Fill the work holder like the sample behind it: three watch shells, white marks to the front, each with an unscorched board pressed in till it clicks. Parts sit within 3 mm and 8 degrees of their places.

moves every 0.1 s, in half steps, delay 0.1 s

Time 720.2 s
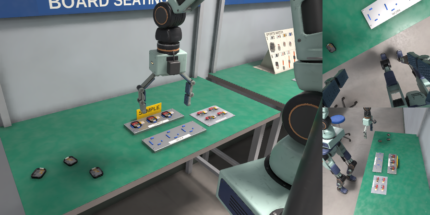C527 R507593432501600500592500539138e560472384

hold
B505502500
B517506500
B532511500
B542515500
B543515500
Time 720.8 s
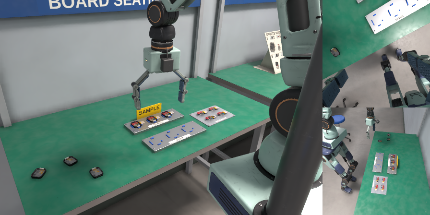C527 R500593439500600500592500539138e555472389

B534512500
B518506500
hold
hold
hold
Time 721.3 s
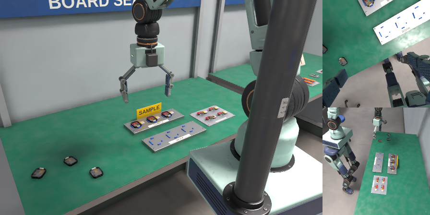C527 R492593449501600499592500539138e544472401

hold
hold
R498500499500500500485
R487508497500496500500
R471518493500492500472
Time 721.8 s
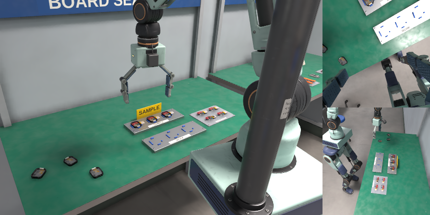C527 R491593448501600500592500539132e545472401

R443534488500486500500
R417546484500482500479
R402556480500478500500
R393562478500474502475
R391564476500472502500
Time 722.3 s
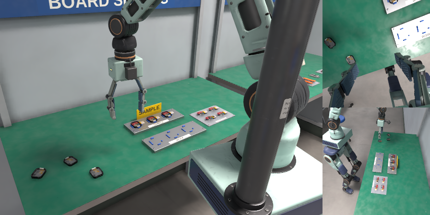C527 R472605445501600499584499554090e532479409

R389564477500472502476
R391562476500474502500
R391564476501474504482
R391568476501474504500
R396570479501474504500
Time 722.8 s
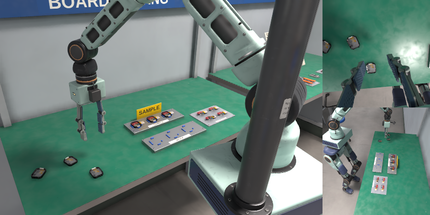C527 R442623439501600499568500573053e509497416

R413568483502478501500
R433562486502484501500
R461540491501492504500
R483522498501496504500
R494506501
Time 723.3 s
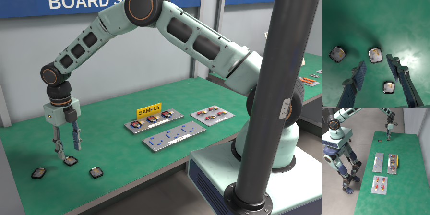C527 R424638435501600500556500583054e493517417

hold
hold
hold
hold
R499514502498504500500
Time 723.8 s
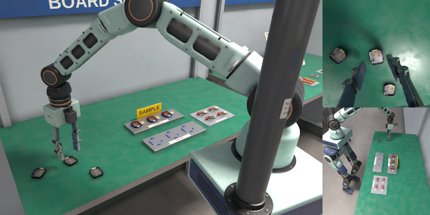C527 R423638435500600500556500583054e493518417

R499528504498508500500
R499534504500508498500
R498528500
R500522500500502500500
R500512502
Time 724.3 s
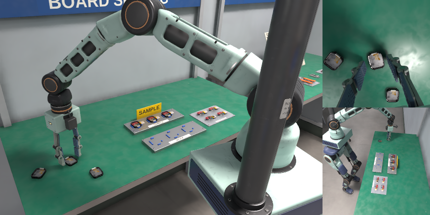C527 R423645436501600500560500580054e491522418

hold
R500502500
hold
hold
R500500498500500500480
hold
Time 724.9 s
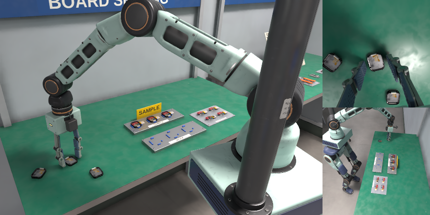C527 R423646436500600500560500580054e491523418

R500500500
hold
R500498500
R500486500
R502470500500498500495
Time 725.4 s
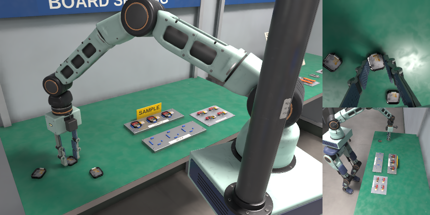C527 R423646436500600499560500580037e491523418

R509454504500490500500
R519444510500480500500
R537452517500462500500
R553466523500442498500
R563484527500430498500
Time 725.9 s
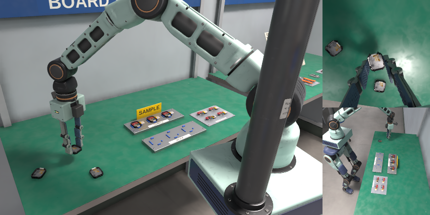C527 R429634438500600500541500591037e497514419

R570494530500426498500
R572500531500424500500
R570500530500422500500
R570502532500420498500
R572502531500422498500
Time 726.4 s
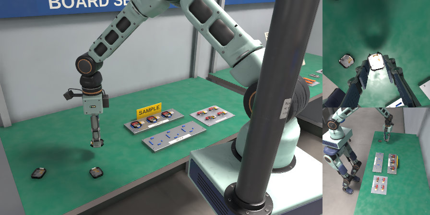C527 R448633446500600500471500596037e511505429

R570500530500424500500
R571498529500424500500
R570500532500424498500
R570500532501424498500
R572500531501422498500
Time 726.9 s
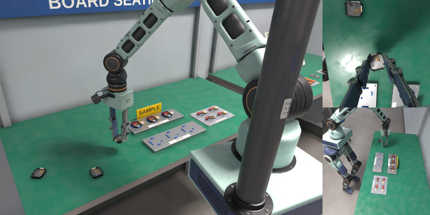C527 R467633454500600500415500552037e527501438

R570500530500422500500e569498534
R572502531498422500500e573502535
R570502532500424498500e570504530
R570506532500422498500e569506526
R569510528500426498500e564508523
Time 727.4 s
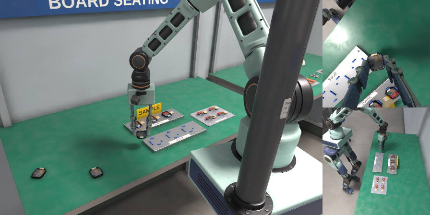C527 R487633462500600500402500482037e545500446

R558518524500436500500
R542522518500452500500
R526520512500470500500
R512512505502488500500
R504506501502496500500
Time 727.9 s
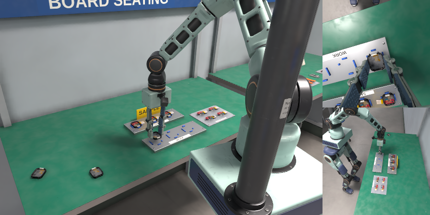C527 R499637467500600500419500441037e558504451

hold
hold
R498508500
R496518501498498500500
R498520500
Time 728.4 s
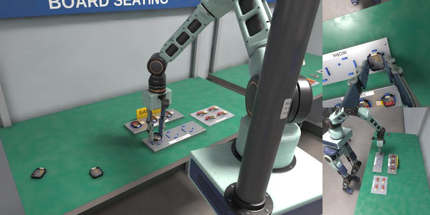C527 R499639467500600500420500440037e557504452

R500514502500500500500
R500510500
R500508500
R500508500
R500506500
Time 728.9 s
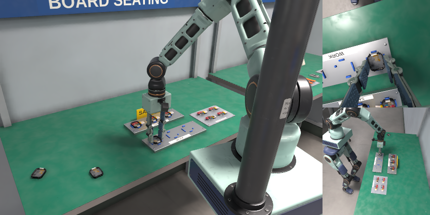C527 R499642467500600500420500440037e556507453

R500504500
hold
hold
R500500500500500500513
hold
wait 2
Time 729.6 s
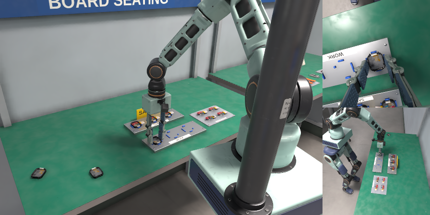C527 R499643467500600500420500440046e556507454

R500494500
R500484500
R493468496500502500500
R481456488500504500500
R455458476500510500504
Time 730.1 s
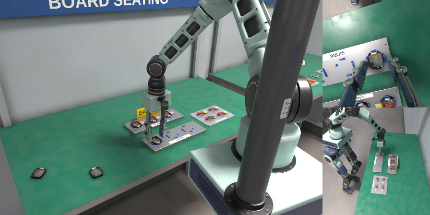C527 R498639467500600500420500440050e556505452

R426470461500518500500
R403484451500524500500
R391494445500526500500
R386500440498528500500
R385500438498528500500
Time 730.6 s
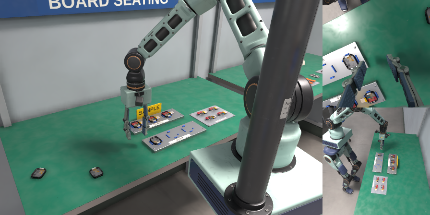C527 R478632457500600500411500455054e542503448

R385500438500528500500
R388500440500528502500
R386500440500528502500
R386500442500528500500
R386500440500526502500
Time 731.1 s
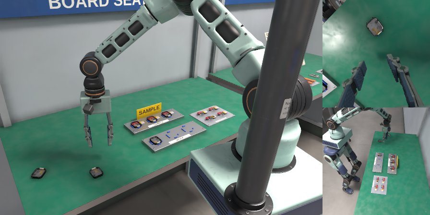C527 R446632441501600500402500480054e517511440

R386500440500526502500e422552454
R386502440500528502500e421560448
R386510440500528502500e420568438
R398516448500524502500e428572436
R417522457500520502500e441572441
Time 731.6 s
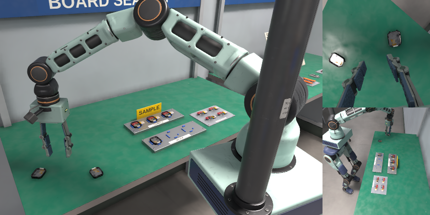C527 R415633426501600499400501506054e494527427

R444522473502514501500e464556456
R470518487
R489508497501502504500
R499502502
hold
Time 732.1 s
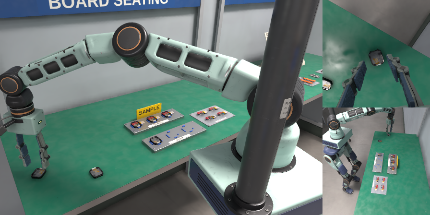C527 R401638419501600500401501517054e484540417

hold
hold
R500514500500492500500
R500530500500486500500
R500536498500488500500
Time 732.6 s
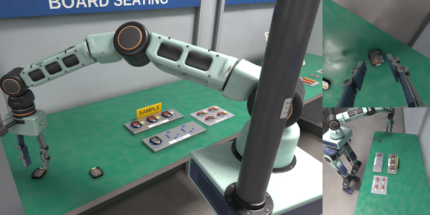C527 R401640419500600500401500513054e485540417

R500528500500492500500
R500520500
R500514500
hold
hold
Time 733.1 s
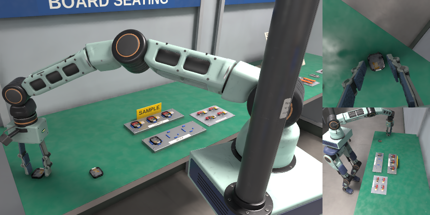C527 R402646419500600500400500508054e484545417

hold
R500500500500500500480
hold
hold
hold
hold
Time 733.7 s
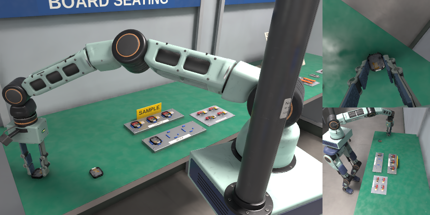C527 R402646419500600500400500508037e484545417

R500500500500500500494
R500492500
R500480500
R505462505500504500500
R519446512500512500500
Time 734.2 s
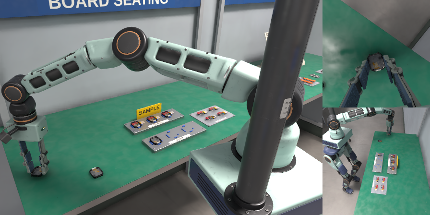C527 R402643419500600500400500509037e484543417

R541444523500526500500
R567456537498542499500
R589476550498554499500
R602490559498562499500
R606498560500564498500
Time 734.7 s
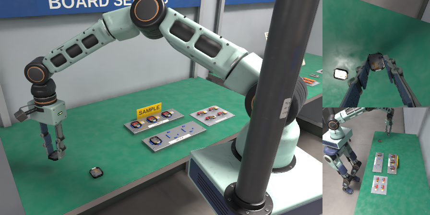C527 R421632429499600500412499548037e498520427

R608500561500566498500
R606500558500564498500
R606500560500566498500
R606500560500566498500
R607500562500566498500
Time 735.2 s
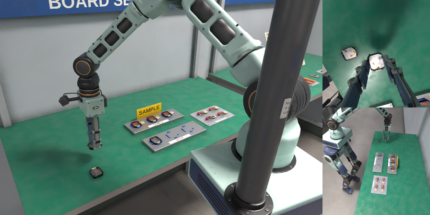C527 R448632443499600500452499588037e512506431

R604500560500562498500
R606500560500564498500
R606500558500564498500
R608500559500566498500
R606500560500564498500e553482513
